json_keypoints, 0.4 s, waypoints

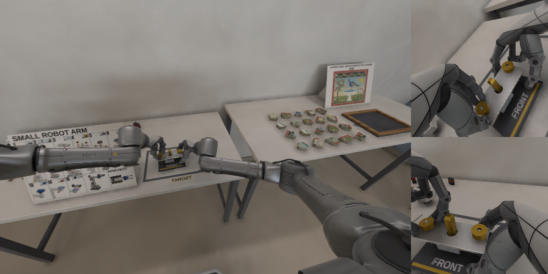R 687 12 31, 3 58 -81, 100 0 4, 63, tips 12 13 134, 25 92 136, 7 92 135, -11 43 70. L 681 110 73, -1 0 -100, -90 43 0, 27, tips 15 -31 133, 25 -74 135, 7 -73 134, -11 -44 70. Base. Camera 136 -16 636, 74 -15 -66, -20 -98 0
{"right": {"points": [683.5, -57.5, 128.6, 645.3, 11.9, 29.2, 728.7, 12.0, 32.4], "thumb": [12.4, 12.6, 133.7], "index": [25.3, 92.4, 135.5], "middle": [7.5, 92.1, 135.1], "ring": [-10.7, 43.3, 70.2]}, "left": {"points": [681.7, 110.6, 192.9, 660.0, 120.4, 72.9, 702.2, 100.4, 72.8], "thumb": [15.3, -30.5, 133.3], "index": [25.0, -73.8, 134.6], "middle": [6.9, -73.0, 134.4], "ring": [-10.8, -43.5, 70.5]}, "base": [0.0, 0.0, 0.000]}

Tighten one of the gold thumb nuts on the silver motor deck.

{"right": {"points": [682.2, -58.4, 120.7, 643.2, 10.8, 20.8, 730.2, 10.7, 24.7], "thumb": [11.6, 10.2, 134.5], "index": [25.2, 92.1, 135.5], "middle": [6.3, 91.0, 135.6], "ring": [-10.7, 43.3, 68.9]}, "left": {"points": [682.1, 108.9, 192.9, 655.9, 103.8, 73.0, 707.7, 113.9, 72.8], "thumb": [14.4, -26.1, 134.1], "index": [25.9, -74.3, 135.5], "middle": [6.9, -74.5, 135.0], "ring": [-10.3, -43.3, 70.9]}, "base": [-0.3, -0.5, 0.000]}
